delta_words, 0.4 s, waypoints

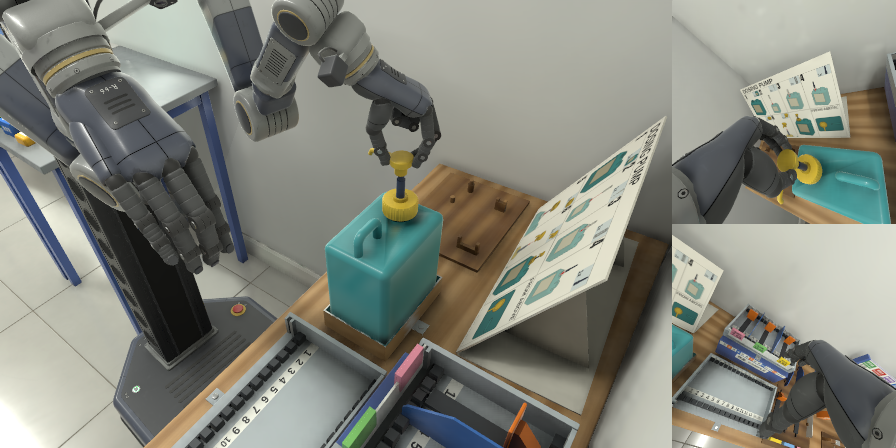R -162 297 357, 0 100 0, 74 0 -67, 96, tips 15 -12 123, 21 106 124, 4 106 125, -13 107 122, -28 104 102. L 72 396 593, 1 100 -1, -100 1 1, 26, tips 14 -25 124, 23 -66 126, 5 -66 125, -10 -43 56, -22 -41 51. Base. Camera 694, -3 66 75, 100 5 0

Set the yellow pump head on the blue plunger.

R away 1 tipaway 0t500500500 L down 8 tipaway 0 close 15t504463484i498520493m500518492r500500500l501501501 B500500500
